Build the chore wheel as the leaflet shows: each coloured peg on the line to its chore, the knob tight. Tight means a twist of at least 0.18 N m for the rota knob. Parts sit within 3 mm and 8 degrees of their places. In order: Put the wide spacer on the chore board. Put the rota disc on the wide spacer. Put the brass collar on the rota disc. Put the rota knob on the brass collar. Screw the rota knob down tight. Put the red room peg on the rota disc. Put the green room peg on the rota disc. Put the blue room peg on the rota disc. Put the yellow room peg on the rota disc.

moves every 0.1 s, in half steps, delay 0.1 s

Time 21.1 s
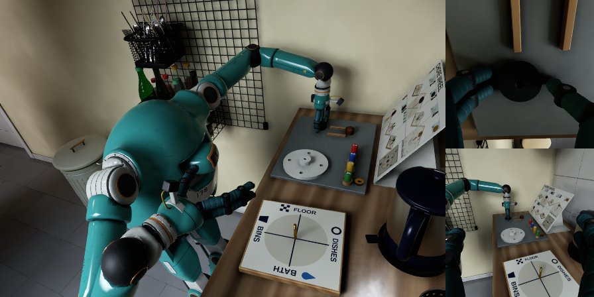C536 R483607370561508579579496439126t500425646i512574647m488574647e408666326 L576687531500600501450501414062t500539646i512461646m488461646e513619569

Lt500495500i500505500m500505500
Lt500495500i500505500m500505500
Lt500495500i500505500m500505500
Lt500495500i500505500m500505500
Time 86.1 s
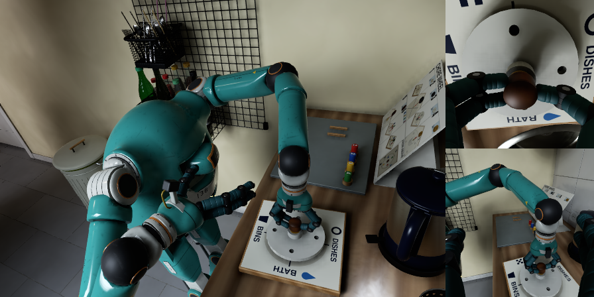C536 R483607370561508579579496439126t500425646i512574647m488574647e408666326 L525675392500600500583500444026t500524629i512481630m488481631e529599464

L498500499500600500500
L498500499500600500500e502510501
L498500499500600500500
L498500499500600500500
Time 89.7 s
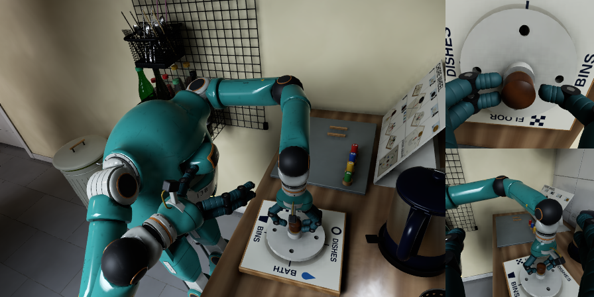C536 R483607370561508579579496439126t500425646i512574647m488574647e408666326 L525675391500600500401500517038t500528629i512473631m488473630e533611465

L500500500501398498500
L500498500501398498500e495482497
L500500500500398500500
L500500500498396499500
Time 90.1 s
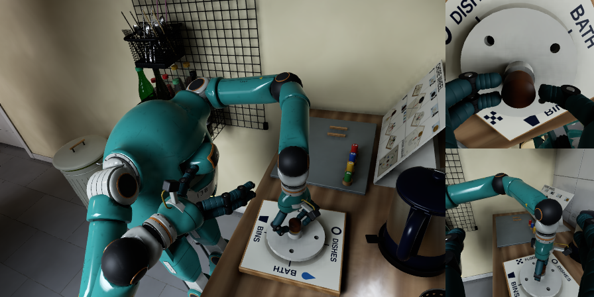C536 R483607370561508579579496439126t500425646i512574647m488574647e408666326 L525675391501600500418501443038t500528629i512473631m488473630e532608465

L500500500500396500500
L500500500500398500500
L500500500500398500500
L500500500500398500500
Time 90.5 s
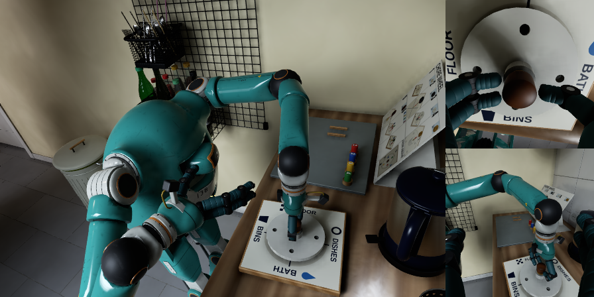C536 R483607370561508579579496439126t500425646i512574647m488574647e408666326 L525675391501600500473500404038t500528629i512473631m488473630e532606465

L500500500500398500500e491478496
L500500500500398500500
L500498500501398498500
L500500500500398500500
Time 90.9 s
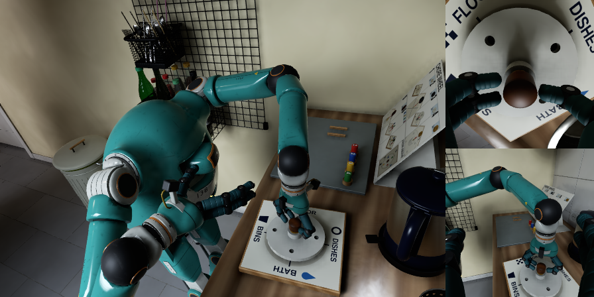C536 R483607370561508579579496439126t500425646i512574647m488574647e408666326 L525675391501600500557499418038t500528629i512473631m488473630e530602465

L500500500500398500500
L500500500500398500500
L500500500500398500500
L500500500500398500500
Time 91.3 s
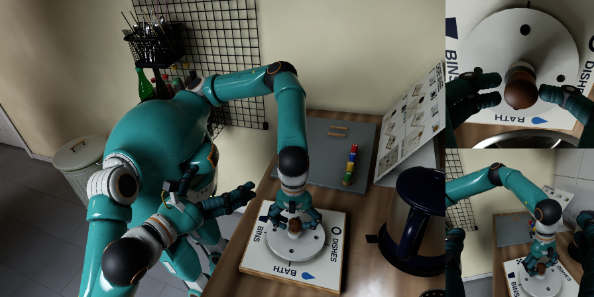C536 R483607370561508579579496439126t500425646i512574647m488574647e408666326 L525675391501600500598499482038t500528629i512473631m488473630e528598464

L500500500500398500500
L501498498500398500500
L502500501500398500500
L500500500500406500500e484476492
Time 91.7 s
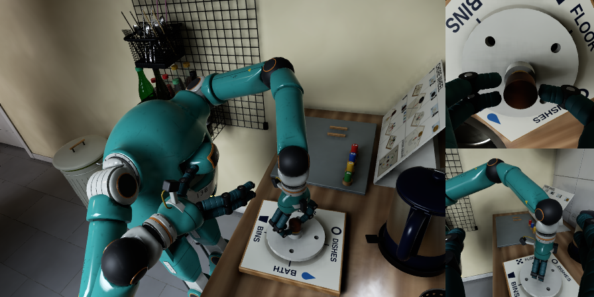C536 R483607370561508579579496439126t500425646i512574647m488574647e408666326 L525675391501600500583499556038t500528629i512473631m488473630e526595462

L500500500500442500500
L500498500500480500500
hold
L500500500
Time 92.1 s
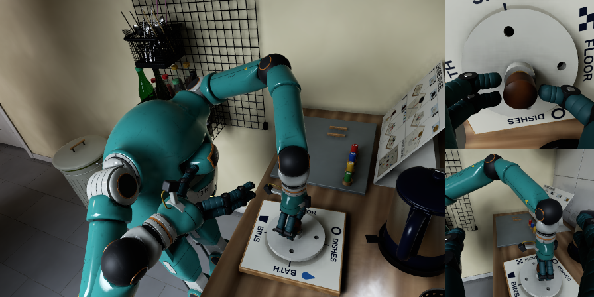C536 R483607370561508579579496439126t500425646i512574647m488574647e408666326 L525675391500600500557500582038t500528629i512473631m488473630e524591461

Lt500495500i500504500m500504500
Lt500494500i500505500
Li500505500m500505500
Lt500502500i500505500m500504500
Li500505500m500504500
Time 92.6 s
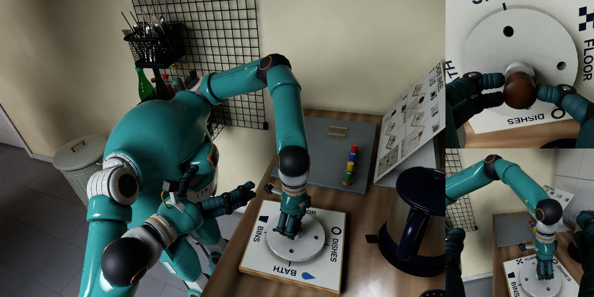C536 R483607370561508579579496439126t500425646i512574647m488574647e408666326 L525675392500600500558500582030t500524629i512478631m488477630e524591461

Li500501500m500504500
Li500499500m500505500
Lt500497500i500501499m500501500
Lt500494499i500504499m500502499
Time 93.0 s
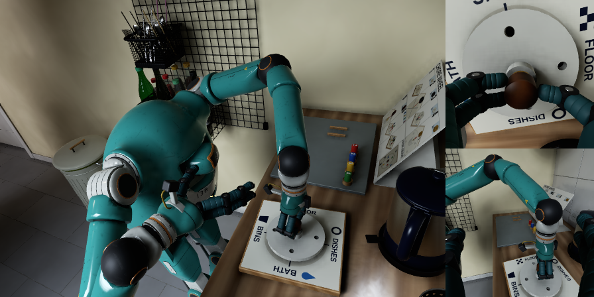C536 R483607370561508579579496439126t500425646i512574647m488574647e408666326 L525675391500600500558500582029t500526629i512480630m488480631e524592461

Lt500492498i500506498m500504498
L502500501500506500500t500494498
L500500500500542500500t500494498i500506498m500505498
L500500500500580500500
L500500500500596500500
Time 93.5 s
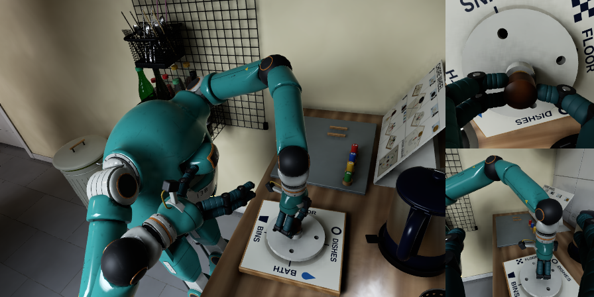C536 R483607370561508579579496439126t500425646i512574647m488574647e408666326 L525675391501600500574499567027t500524630i512481631m488480630e524592462

L500500500500600500500t500494497m500505498
L500502500500600500500t500493497i500507497m500506498
L500500500500600500500t500492497i500508497
L500500500500600500500t500492496m500507497
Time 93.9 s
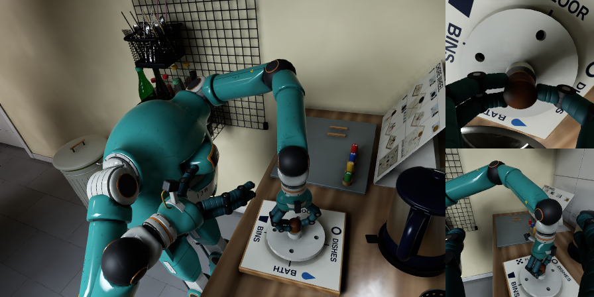C536 R483607370561508579579496439126t500425646i512574647m488574647e408666326 L525675392501600500600499498027t500524630i512481631m488481630e527597463

L498502499500600500500
L499502497500600500500
L499502497500600500500
L498500499500600500500
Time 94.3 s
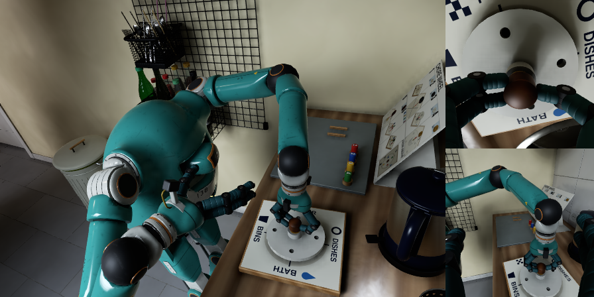C536 R483607371561508579579496439126t500425646i512574647m488574647e408666326 L525675392501600500571499429026t500524629i512481631m488481630e530601464

L498502499499600502500
L498502499499600502500e504510502
L496500498500600500500
L496500498500600500500
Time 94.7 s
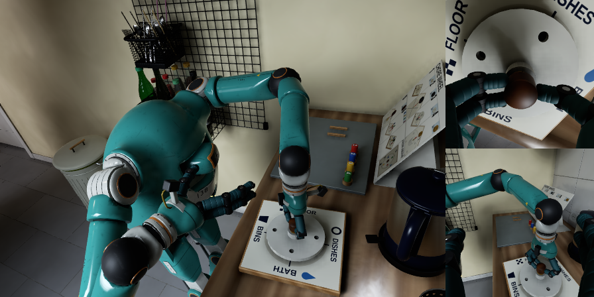C536 R483607371561508579579496439126t500425646i512574647m488574647e408666326 L525675392500600500502500400026t500524629i512481631m488481631e531604465

L496502498499600502500
L496502498499600502500
L496502498499600502500
L496502498500600500500
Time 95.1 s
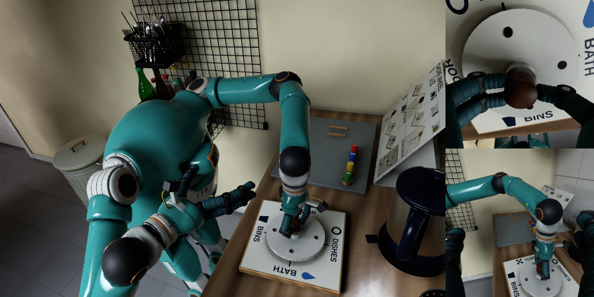C536 R483607371561508579579496439126t500425646i512574647m488574647e408666326 L525675392500600500433500426026t500524629i512481631m488481631e532608465

L496502500498600499500
L496502500499600502500
L496500500501600503500
L496500500499600502500e502506501
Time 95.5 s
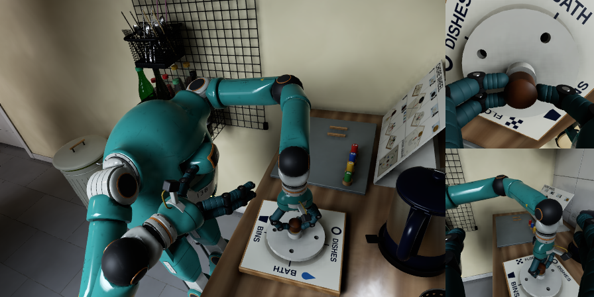C536 R483607370561508579579496439126t500425646i512574647m488574647e408666326 L526675391501600500400501493026t500524629i512480631m488481631e533610465

L496502500499600502500
L496502500502600501500
L496502500502602501500
L497502501501602503500
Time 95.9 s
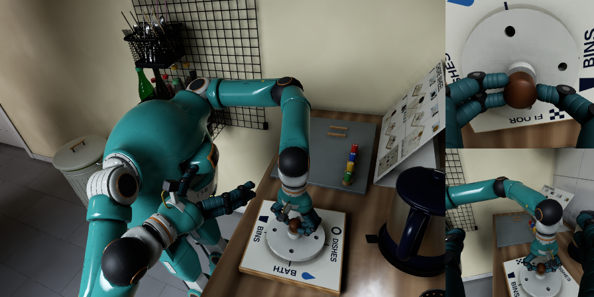C536 R483607370561508579579496439126t500425646i512574647m488574647e408666326 L525675391501600500417501556026t500524629i512480631m488480631e533612465

L497502501499592502500
L497502501500556500500
L497500501502520501500
hold
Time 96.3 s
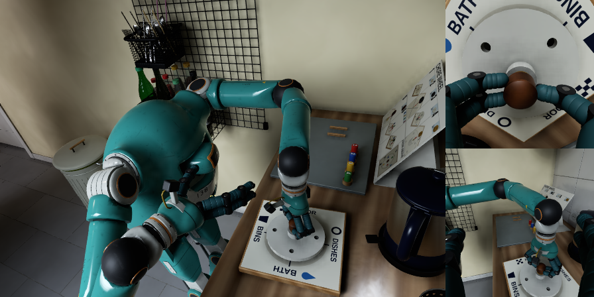C536 R483607370561508579579496439126t500425646i512574647m488574647e408666326 L525675391501600500467501595026t500524629i512481631m488480630e534614466

hold
L497500501500498500500t500494498i500507497m500505498
L497502501500494500500t500498499i500502499m500502499
L497502501502490501500t500501500i500499500m500499500
L497500501502484501500t500502500i500498500m500498500
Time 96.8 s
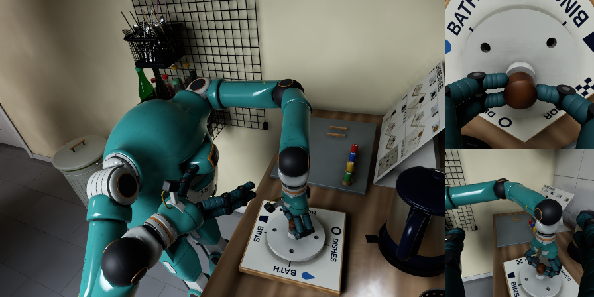C536 R483607370561508579579496439126t500425646i512574647m488574647e408666326 L525675391501600500467501594027t500524629i512481631m488480631e534614466

L499500502500470500500t500503500i500496500m500497500
L500500500500452500500t500505500i500495500m500496500
L502500501500428500500t500503500i500494500m500495500
L500500500500408500500t500501500e498486499
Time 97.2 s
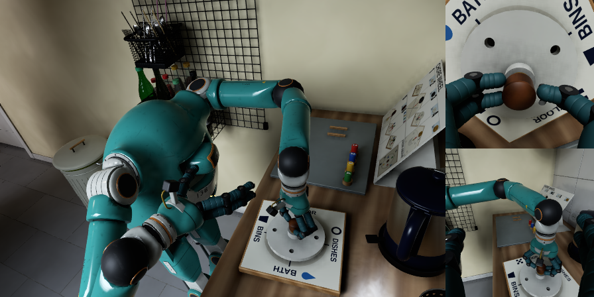C536 R483607370561508579579496439126t500425646i512574647m488574647e408666326 L525675391500600500446500584034t500528629i512477631m488476631e533614465

L500500500500400500500
L500500500501398498500
L500500500500398500500
L500500500500398500500
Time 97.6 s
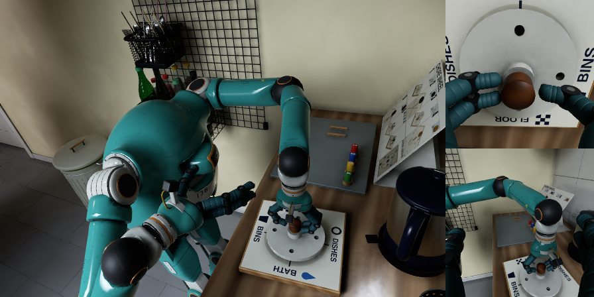C536 R483607370561508579579496439126t500425646i512574647m488574647e408666326 L525675391500600500403500526039t500529629i512473631m488473631e533611465

L502500501500398500500
L500500500500398500500
L500500500500396500500
L500500500500398500500e495482497
